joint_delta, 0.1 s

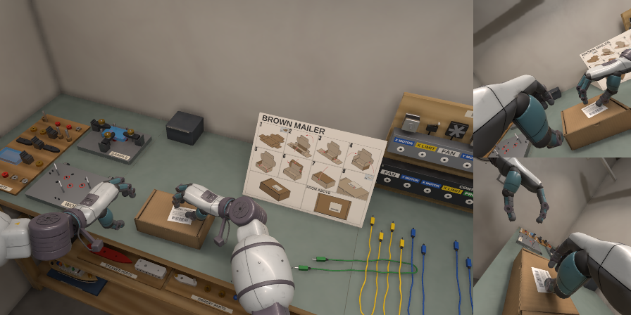R joints 75 26 -43 67 104 -50 -61, 908 -35 94, 23 51 -83, 33 76 56, 26, tips 22 37 152, 30 83 154, 6 83 155. L joints 100 49 -90 115 11 -60 90, 807 107 172, 49 -14 -86, -87 0 -50, 66, tips 21 -15 153, 30 -101 155, 6 -101 155. Torso joints 474. Base. Camera 202 -334 1009, 72 14 -68, 22 -97 3

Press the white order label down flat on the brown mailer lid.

R513507489508505502515505t499495502i500500500m500500500 L500500500500500500500499t500499500i500499500 B500500500
